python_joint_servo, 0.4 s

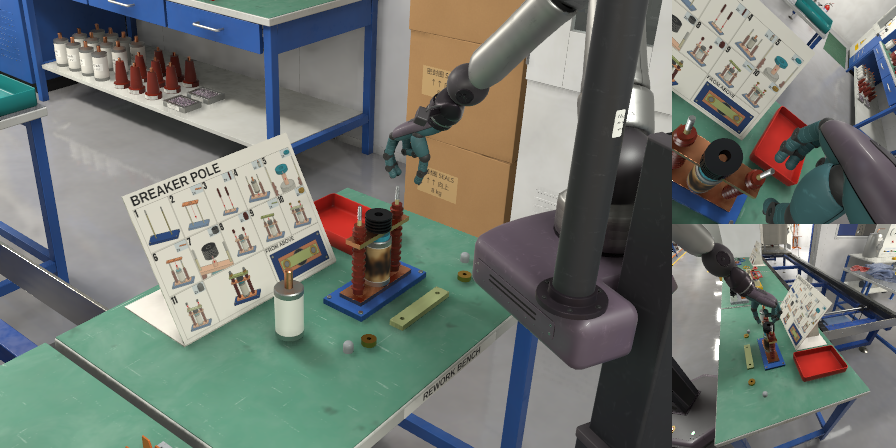R joints 31 43 35 109 -64 3 28, 562 39 1052, 0 0 -100, 91 42 0, 39, tips 15 20 124, 23 74 126, 6 74 126, -10 40 66, -22 39 59. Torso joints 858. Camera -733 795 1756, 80 -37 -48, -42 -91 1
arm.servo_j([0.542, 0.754, 0.616, 1.905, -1.120, 0.059, 0.488])
arm.gripper.move(0.039)
arm.move_thumb(0.015, 0.020, 0.124)
arm.move_index(0.023, 0.074, 0.126)
arm.move_middle(0.006, 0.074, 0.126)
arm.move_ring(-0.010, 0.040, 0.066)
arm.move_little(-0.022, 0.039, 0.059)
torso.move(0.858)

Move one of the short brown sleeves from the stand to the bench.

arm.servo_j([0.200, 0.871, 0.207, 1.820, -1.000, -0.193, 0.493])
arm.gripper.move(0.036)
arm.move_thumb(0.015, 0.022, 0.125)
arm.move_index(0.023, 0.070, 0.126)
arm.move_middle(0.006, 0.071, 0.126)
arm.move_ring(-0.010, 0.040, 0.067)
arm.move_little(-0.021, 0.039, 0.060)
